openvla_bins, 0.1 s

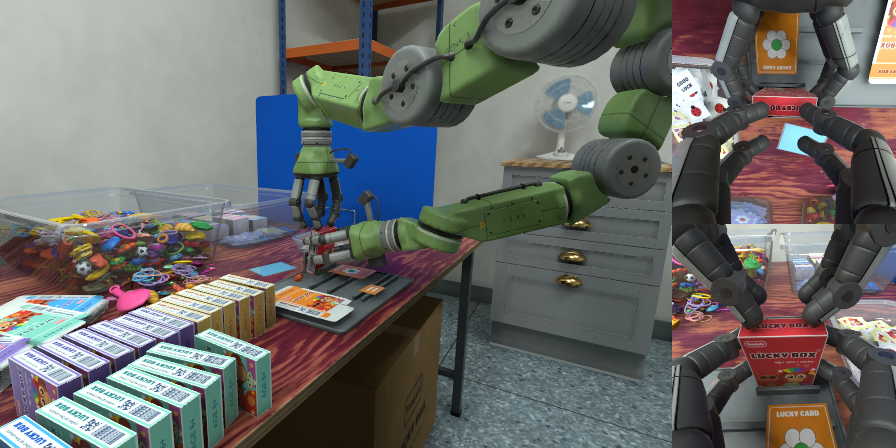R -28 45 830, -81 14 56, 54 -16 82, 59, tips 18 -37 146, 18 38 146, -18 38 146, -18 -37 146. L -38 -7 827, 0 98 20, -54 16 -83, 27, tips 18 21 146, 18 -21 146, -18 -22 147, -18 22 147. Base. Camera 269, 1 -98 -20

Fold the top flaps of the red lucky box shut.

128 128 128 128 128 128 89 128 128 128 128 128 128 128 128 128 128 128 128 129 126 127 128 128 128 58 128 128 128 128 128 128 128 128 128 128 128 128 128 128 128
